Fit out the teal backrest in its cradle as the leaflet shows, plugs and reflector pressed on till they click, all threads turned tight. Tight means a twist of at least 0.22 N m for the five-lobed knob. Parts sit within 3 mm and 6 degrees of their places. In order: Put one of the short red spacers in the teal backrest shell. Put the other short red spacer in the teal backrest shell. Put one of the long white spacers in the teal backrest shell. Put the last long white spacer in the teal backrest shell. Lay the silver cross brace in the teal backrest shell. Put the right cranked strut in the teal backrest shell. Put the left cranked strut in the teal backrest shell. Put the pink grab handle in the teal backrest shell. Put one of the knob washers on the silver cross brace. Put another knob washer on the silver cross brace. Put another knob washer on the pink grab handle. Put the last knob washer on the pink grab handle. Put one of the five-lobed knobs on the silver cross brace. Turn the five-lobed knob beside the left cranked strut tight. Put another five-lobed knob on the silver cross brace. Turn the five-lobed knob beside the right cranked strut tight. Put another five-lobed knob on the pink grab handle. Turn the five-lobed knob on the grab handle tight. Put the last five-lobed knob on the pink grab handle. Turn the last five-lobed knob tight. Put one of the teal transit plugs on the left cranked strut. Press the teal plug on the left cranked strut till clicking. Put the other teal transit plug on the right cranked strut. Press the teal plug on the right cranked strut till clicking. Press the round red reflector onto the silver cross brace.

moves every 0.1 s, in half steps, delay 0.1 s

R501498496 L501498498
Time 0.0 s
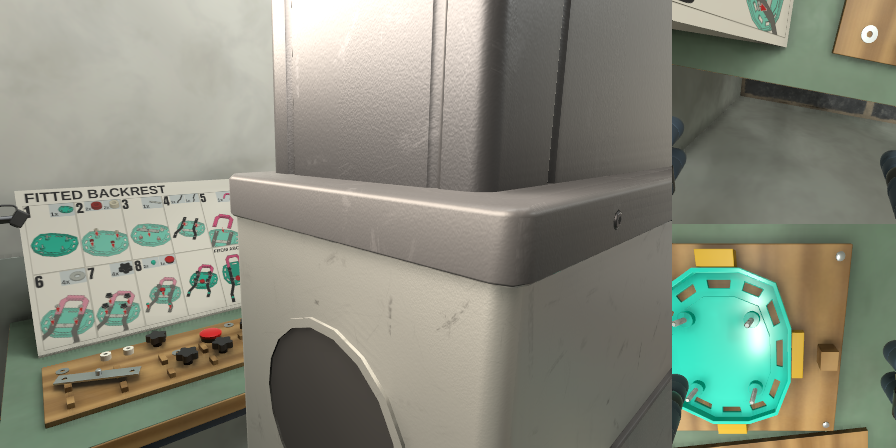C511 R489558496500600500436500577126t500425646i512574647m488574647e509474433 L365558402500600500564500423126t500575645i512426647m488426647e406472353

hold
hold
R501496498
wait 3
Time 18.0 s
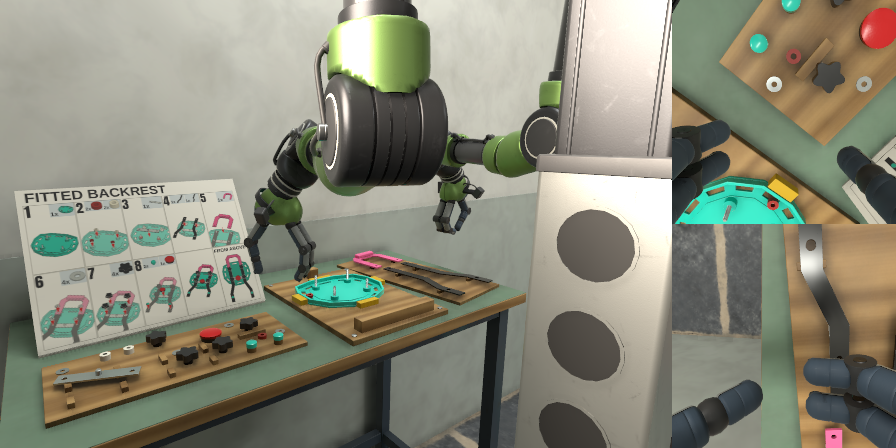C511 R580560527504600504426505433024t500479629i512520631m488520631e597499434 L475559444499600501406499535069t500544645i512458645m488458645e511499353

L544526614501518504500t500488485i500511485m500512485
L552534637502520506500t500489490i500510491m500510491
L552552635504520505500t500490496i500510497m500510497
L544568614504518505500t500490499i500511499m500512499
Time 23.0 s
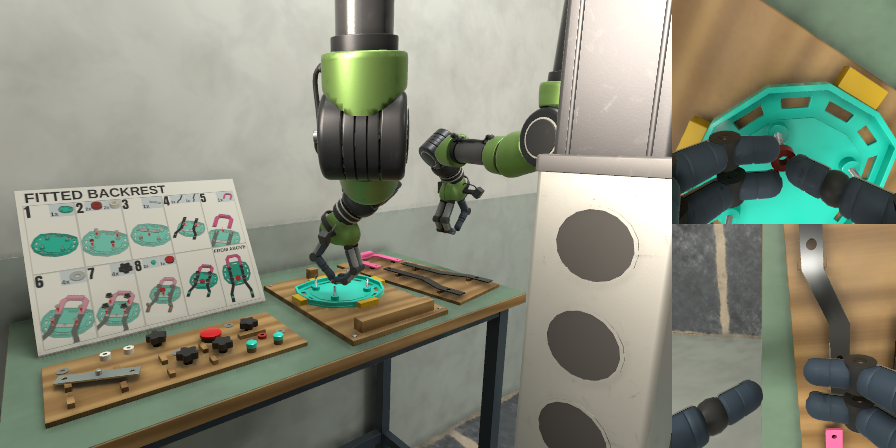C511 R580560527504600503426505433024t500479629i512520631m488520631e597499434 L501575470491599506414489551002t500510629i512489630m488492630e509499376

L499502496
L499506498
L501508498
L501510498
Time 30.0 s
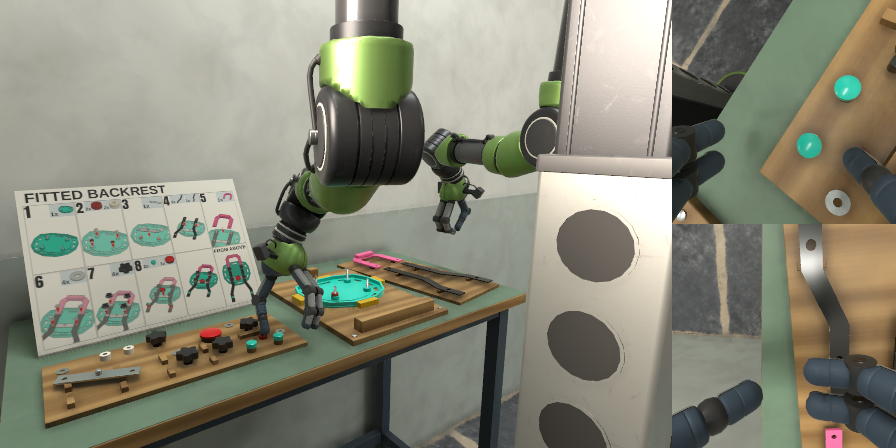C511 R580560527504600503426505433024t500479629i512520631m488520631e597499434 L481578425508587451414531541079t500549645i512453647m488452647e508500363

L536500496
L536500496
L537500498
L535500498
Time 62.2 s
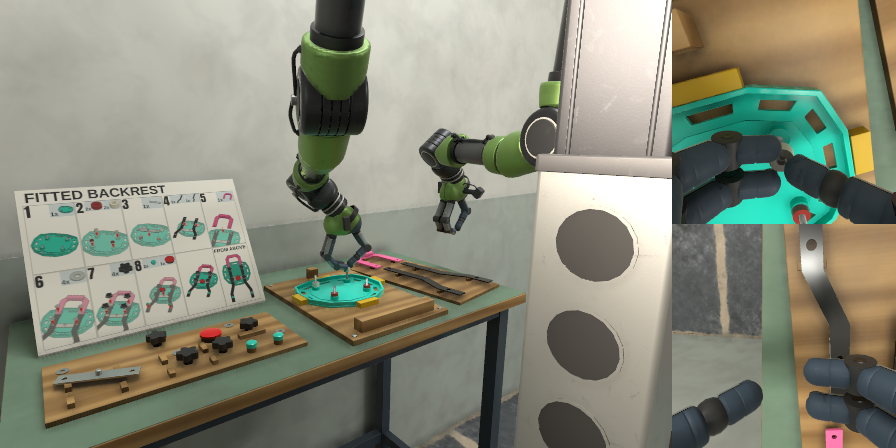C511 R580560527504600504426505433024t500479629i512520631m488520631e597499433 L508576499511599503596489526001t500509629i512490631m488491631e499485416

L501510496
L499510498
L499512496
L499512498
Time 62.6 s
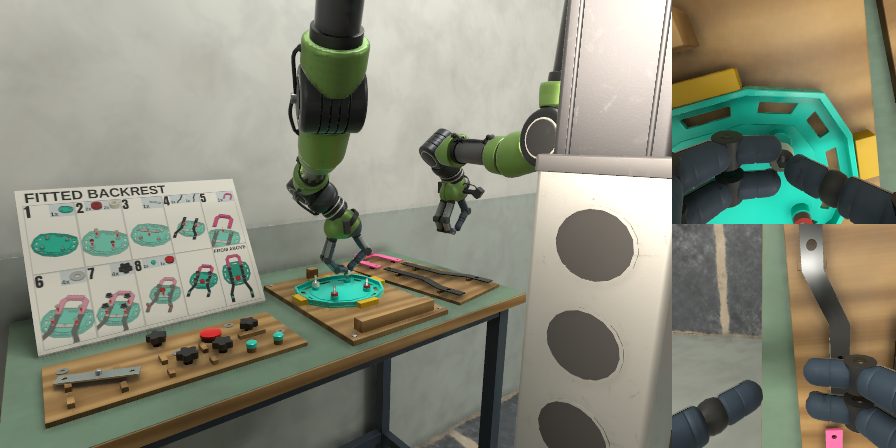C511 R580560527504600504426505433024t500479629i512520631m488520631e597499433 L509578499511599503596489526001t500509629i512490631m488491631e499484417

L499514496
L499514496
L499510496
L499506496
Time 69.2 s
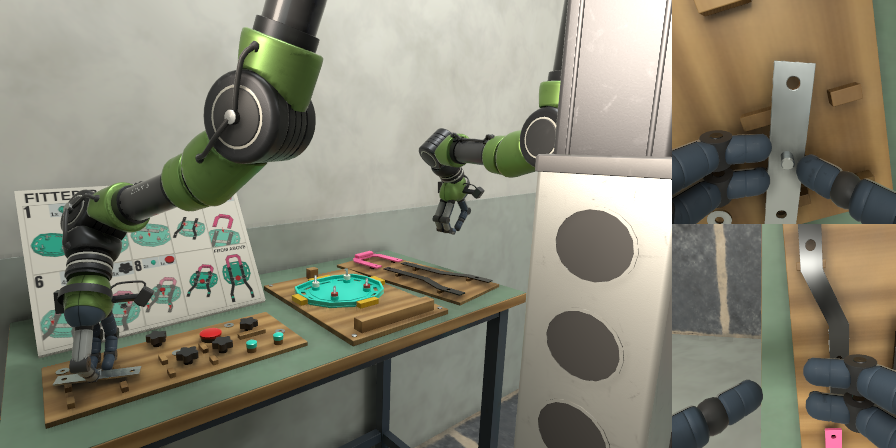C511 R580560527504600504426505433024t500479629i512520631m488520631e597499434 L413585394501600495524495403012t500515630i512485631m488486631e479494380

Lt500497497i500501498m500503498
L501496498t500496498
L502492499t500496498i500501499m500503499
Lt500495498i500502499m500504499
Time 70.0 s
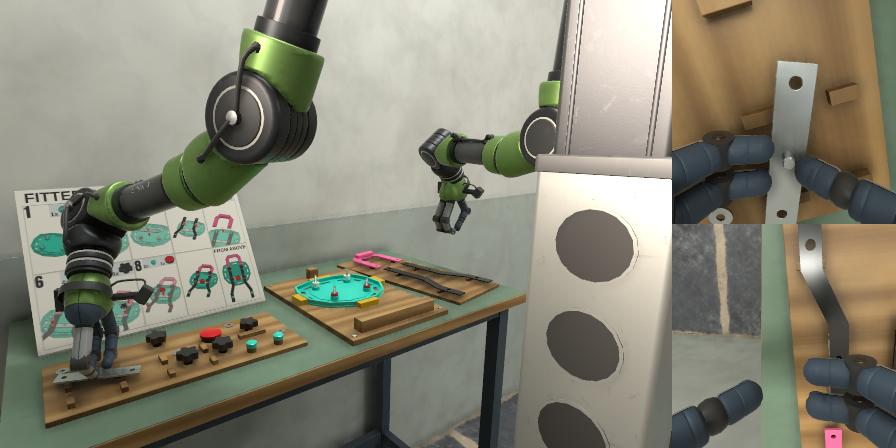C511 R580560527504600504426505433024t500479629i512520631m488520631e597499434 L413584394501600495524495403012t500515629i512486630m488486631e480494380

Lt500493496m500506497
hold
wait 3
L502460499
L507422502500502500500
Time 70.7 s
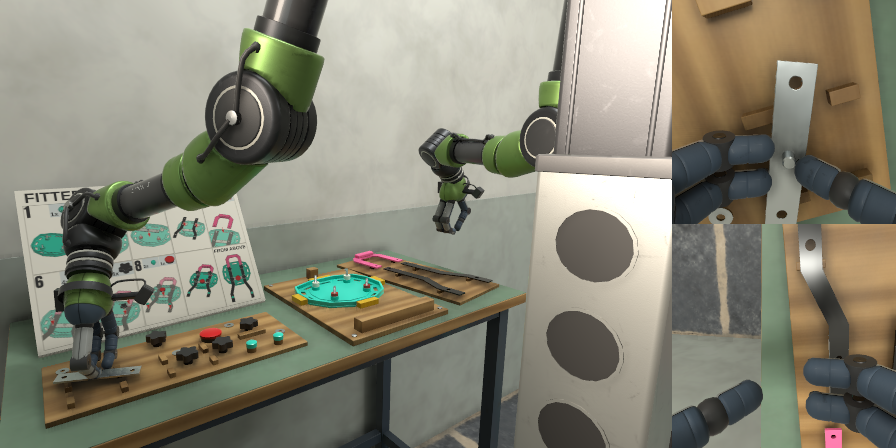C511 R580560527504600504426505433024t500479629i512520631m488520631e597499434 L413584394501600495524495403012t500515629i512486631m488486631e480494380

L526390519500518500500
L553388539500538500500
L581418564499562498500
L600454579499578498500
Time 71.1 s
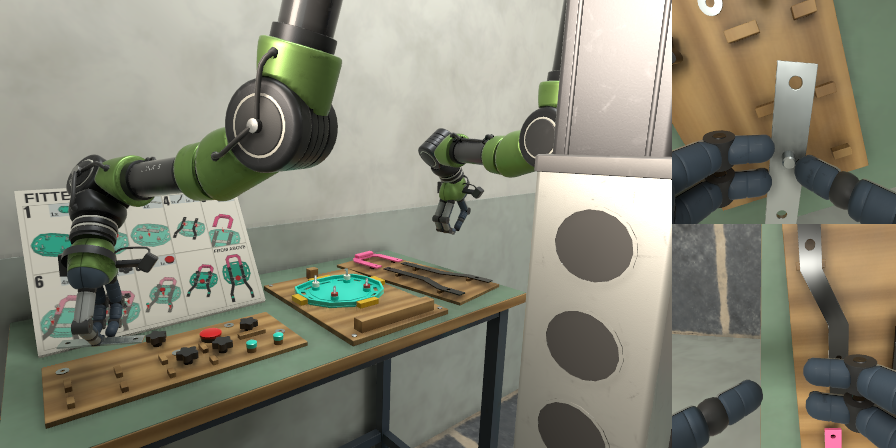C511 R579560527504600504426506433024t500479629i512520631m488520631e597499433 L418568398500600495511495401012t500515629i512486631m488486631e492498376

L611484588499588498500
L614496592500590500500
L614500592502590499500
L614500592502590499500
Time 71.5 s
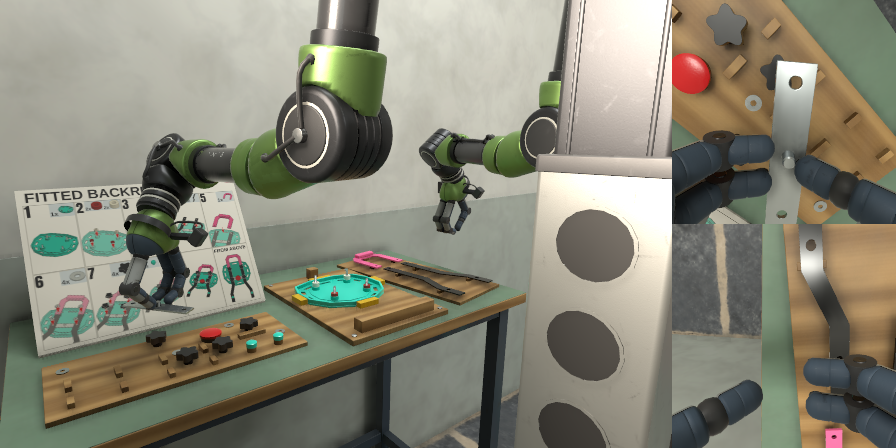C511 R580560527504600504426505433024t500479629i512520631m488520631e597499434 L436564413498600494463494407012t500515629i512486631m488486631e504499370

L614500592501592498500
L614500592501592498500
L614500592502592499500t500494497m500507496
L613498594502590499500
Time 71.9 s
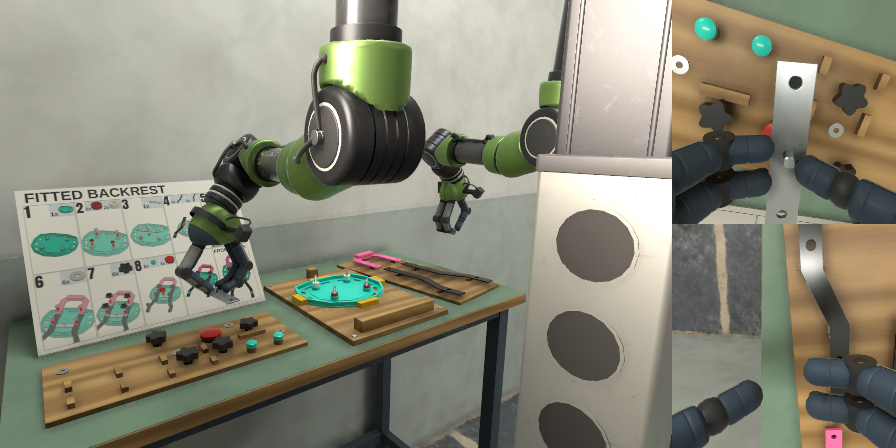C511 R580560527504600504426505433024t500479629i512520631m488520631e597499434 L454564429496600496421494439012t500515629i512486631m488486631e509500364

L615500594502590499500
L615498594501590498500
L614500592501592498500
L612500592501592498500
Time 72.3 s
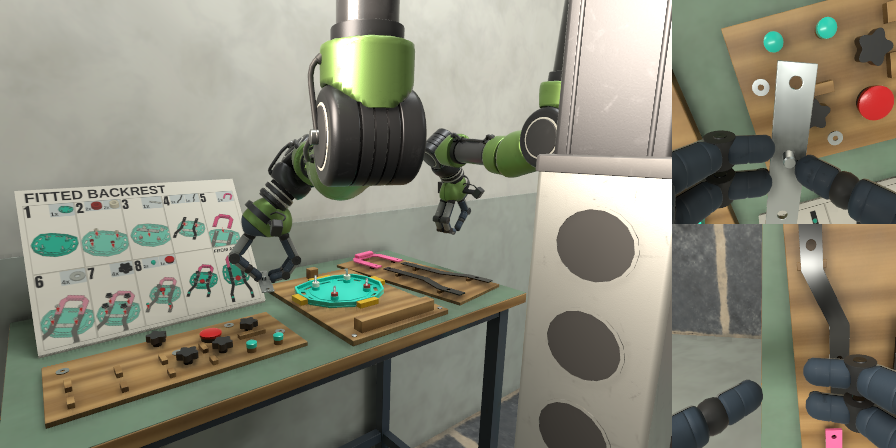C511 R580560527504600504426505433024t500479629i512520631m488520631e597499434 L473564445494600499401494487012t500515629i512486631m488486630e508500363

L613500594501592498500
L613498594501592498500
L615498594501592498500
L612502592501590498500
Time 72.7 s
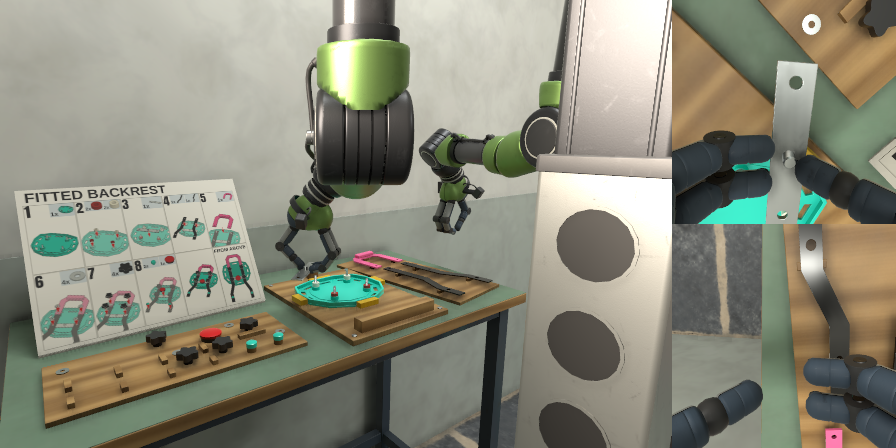C511 R580560527504600504426505433024t500479629i512520631m488520631e597499434 L492564460495600501408495539012t500515629i512486631m488486630e508500368

L604518586501584498500
L591536576501574498500
L563552552501550498500
L535558527501528498500
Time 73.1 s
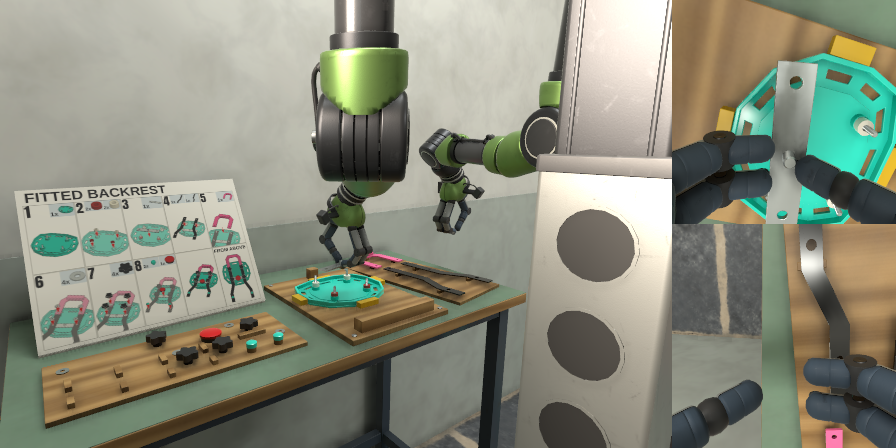C511 R580560527504600504426505433024t500479629i512520631m488520631e597499434 L509568475496600503436495577012t500515629i512486631m488486630e509499376

L514544511
hold
hold
L499500498502500499500
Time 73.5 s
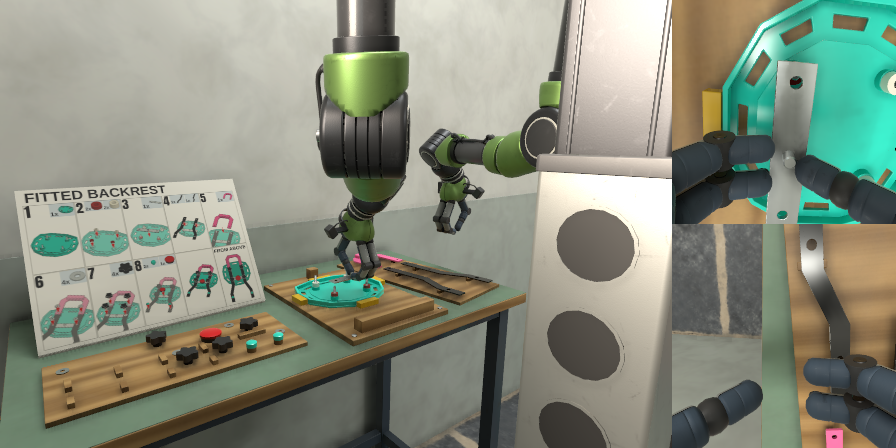C511 R580560527504600503426505433024t500479629i512520631m488520631e597499434 L512575477497600503442495581012t500515629i512486631m488486630e510499378

hold
hold
L499500496
L496502495
L494504495500502500500
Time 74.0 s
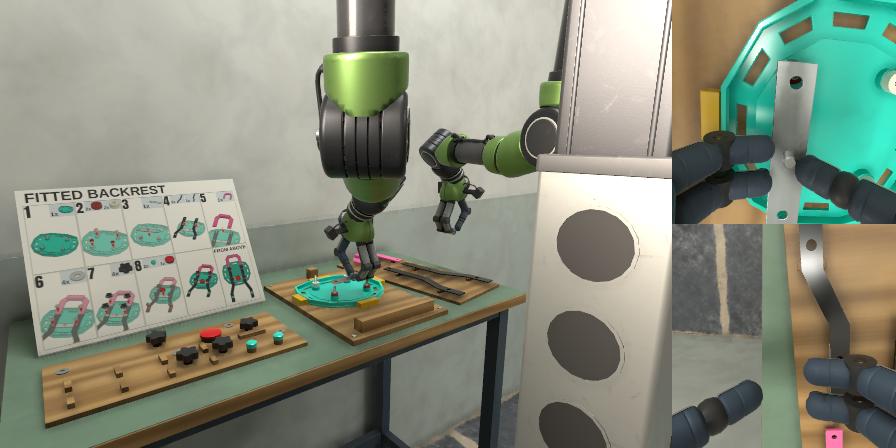C511 R580560527504600503426505433024t500479629i512520631m488520631e597499434 L512575477497600504442495581012t500515629i512486631m488486630e510499378

L494506495
L497510497
L499512498
L501512498
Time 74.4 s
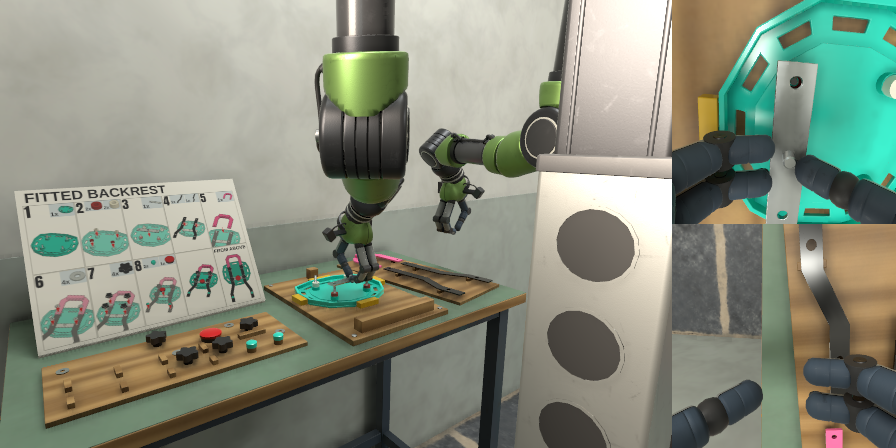C511 R580560527504600504426505433024t500479629i512520631m488520631e597499434 L511577477497600504443495582012t500515629i512486631m488486630e510499378

L501510498
L499510498
L499510498
L499512498
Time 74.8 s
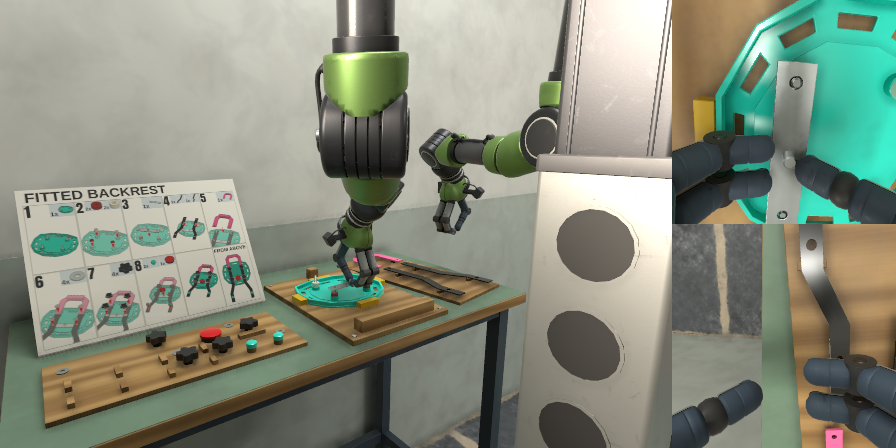C511 R580560527504600504426505433024t500479629i512520631m488520631e597499434 L511579477497600504443495582012t500515629i512486631m488486630e510499378

L499512498
hold
hold
L501500498
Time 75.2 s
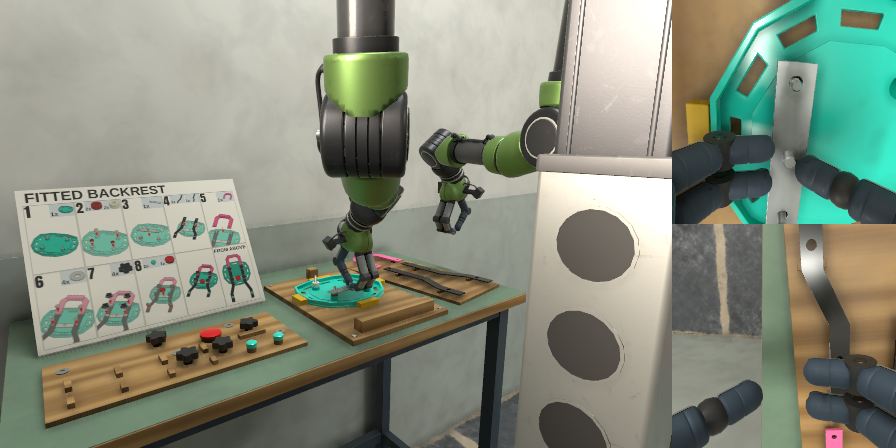C511 R580560527504600503426505433024t500479629i512520631m488520631e597499434 L511580477497600504443495582012t500515629i512486631m488486630e510499379

hold
hold
L499500498
Lt500495498i500502500m500506497
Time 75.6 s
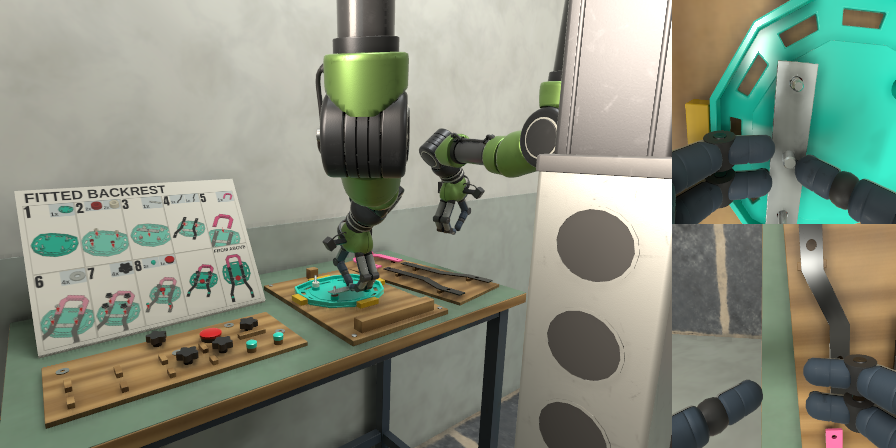C511 R580560527504600504426505433024t500479629i512520631m488520631e597499434 L511581477497600504443495582012t500515629i512486631m488486630e510499379

Lt500498499i500501500m500502499
Lt500501500i500499500m500499500
Lt500502500i500498500m500497500
Lt500504500i500496500m500496500
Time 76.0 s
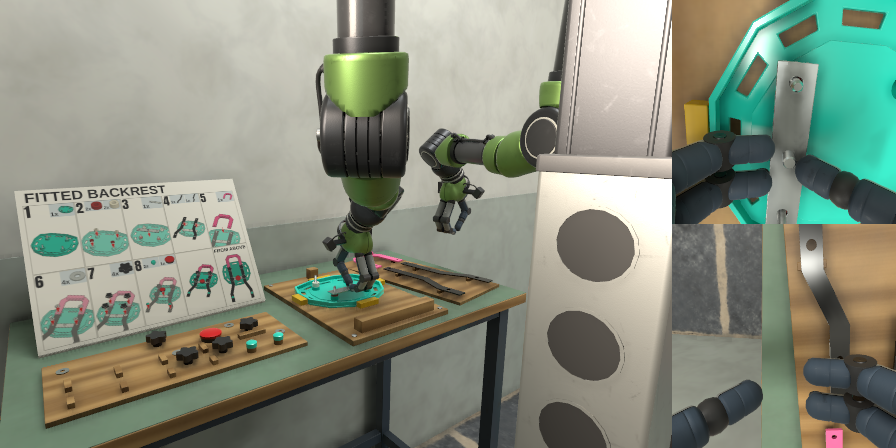C511 R580560527504600504426505433024t500479629i512520631m488520631e597499434 L511581477497600504443495582015t500517629i512485631m488485630e510499379

Lt500505500i500495500m500495500
hold
hold
R497502497 L499494496t500496500i500503500m500503500
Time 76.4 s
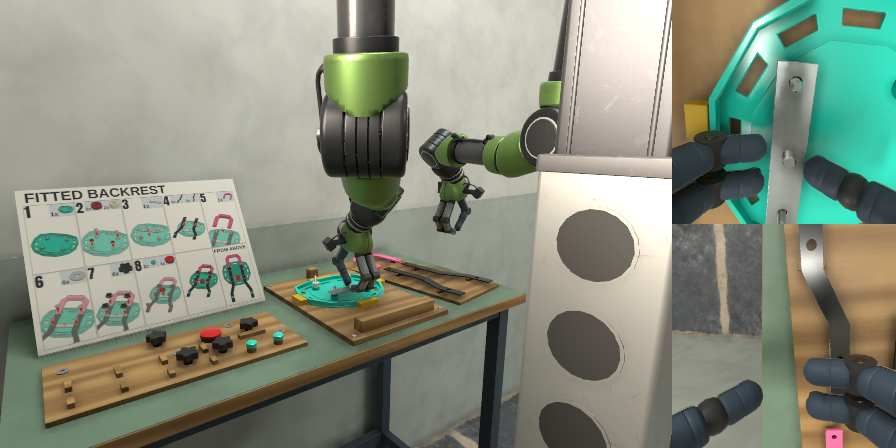C511 R580560527504600504426505433024t500479629i512520631m488520631e597499434 L511581477497600504443495582023t500521629i512481631m488481630e510499379

R483522486 L493466490500498500500t500497499i500503499m500502500
R467548474 L481438476502494499500t500497500i500503500m500503500
R452570464 L452430443502488499500t500497499i500502499m500502499
R445580460 L422440410501482502500t500494497i500504498m500504498
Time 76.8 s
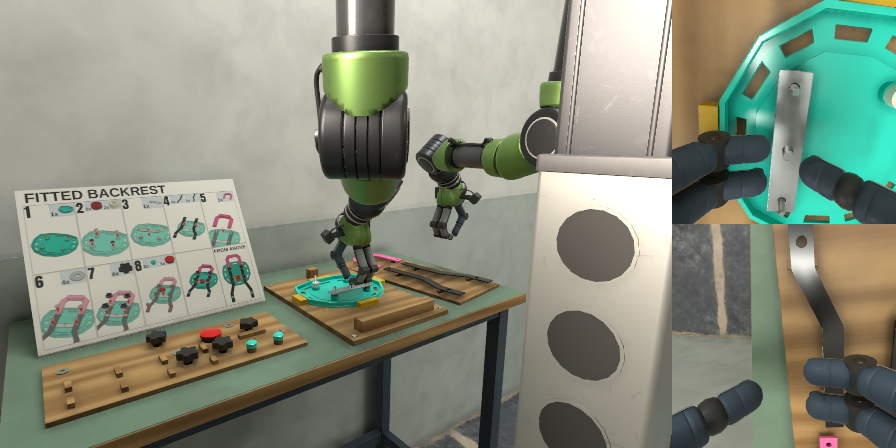C511 R576567525504600503426505433024t500479629i512520631m488520631e597499433 L508573474497600505440495580016t500517629i512484630m488484630e509499373

R450570463 L400456385501476502500t500499500i500501500m500501500
R460556470 L391464378501474502500m500500501
R476532482 L390468374500472500500
L391468376500472500500
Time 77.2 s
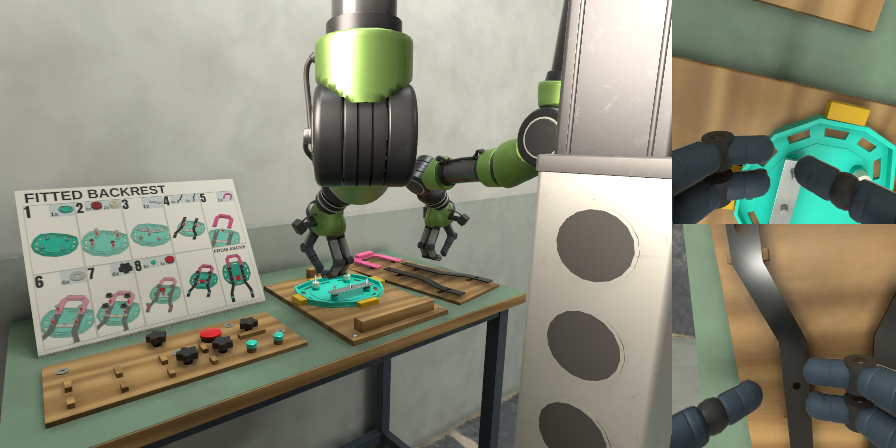C511 R568577519504600504426506433024t500479629i512520631m488520631e596499434 L491566454497600505430494571013t500515629i512485630m488485630e508499354

L397470382501474502500t500501501
R501500498 L407474394501476502500
L424480412499480502500
L444484435499486502500
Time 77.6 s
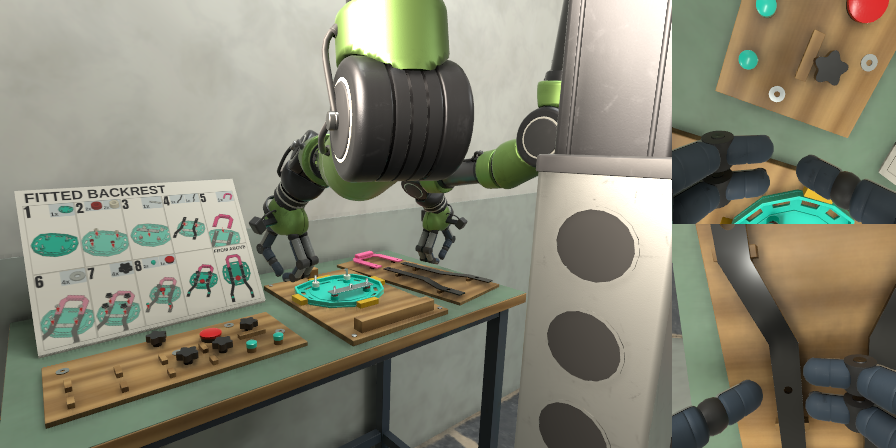C511 R568578519504600504426505433024t500479629i512520631m488520631e596499434 L474562436496600505420494560014t500516630i512485630m488485630e515496341

L465490460499492502500
hold
hold
hold
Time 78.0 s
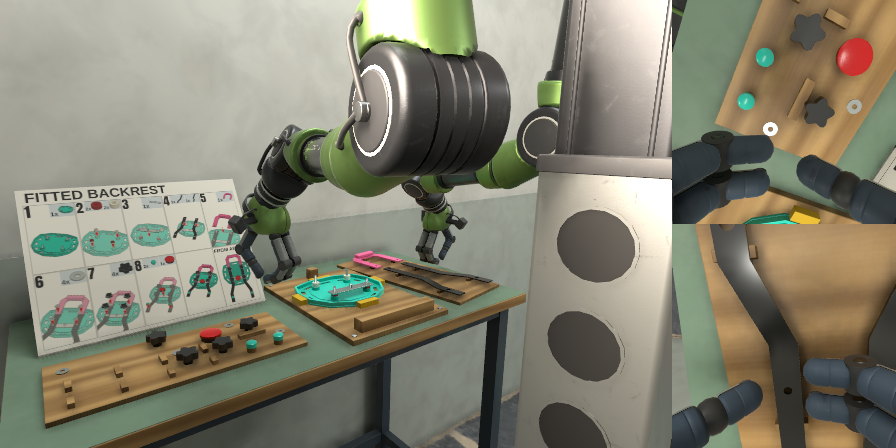C511 R568578519504600504426505433024t500479629i512520631m488520631e596499434 L470561431495600504418494557014t500516630i512485630m488485630e518495339

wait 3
R501498498
hold
hold
R501514498
R501528498
R499538498
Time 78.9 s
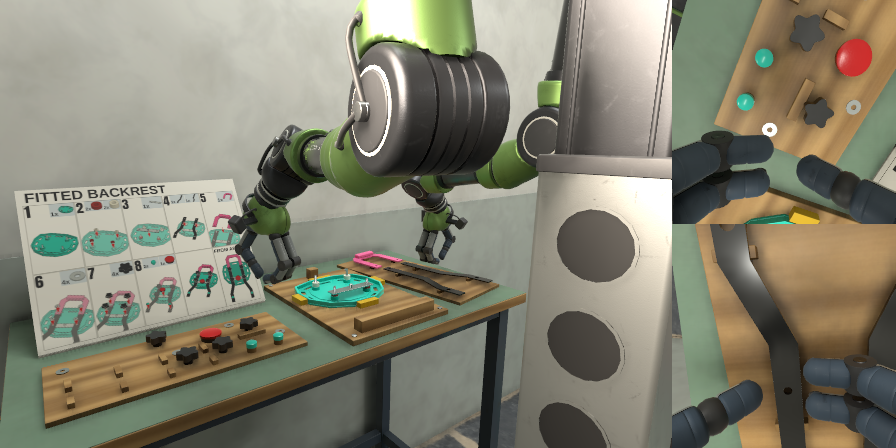C511 R568579519504600504426505433024t500479629i512520631m488520631e595499435 L470561431495600504418494557014t500516630i512485630m488485630e518495339

R499536498
R499524498
hold
hold
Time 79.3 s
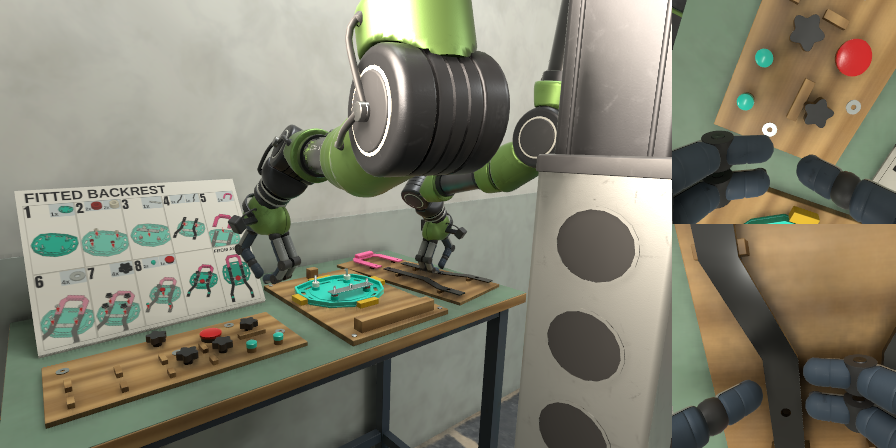C511 R568585519504600503426505433024t500479629i512520631m488520631e594499436 L470561431495600504418494557014t500516630i512485630m488485630e518495339

Rt500504500i500496500m500496500
Ri500495500m500495500
Rt500504500i500495500m500495500
Rt500504500i500495500m500495500
